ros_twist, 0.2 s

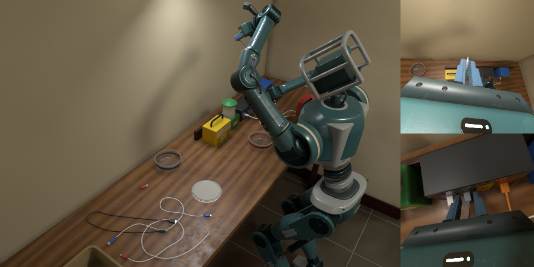R 562 -232 48, 62 5 -78, 8 -100 1, 28. L 496 26 566, 77 -8 -64, -9 -100 1, 9. Base. Camera -393 1194 1087, 56 -59 -58, -72 -69 0

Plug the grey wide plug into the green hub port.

right_twist: {linear: {x: -0.022, y: -0.001, z: 0.102}, angular: {x: 0.03, y: 0.03, z: 0.07}}
right_gripper: {position: 0.028}
left_twist: {linear: {x: 0.000, y: 0.000, z: 0.000}, angular: {x: 0.00, y: 0.00, z: 0.00}}
left_gripper: {position: 0.000}
cmd_vel: {linear: {x: 0.000, y: 0.000}, angular: {z: 0.00}}
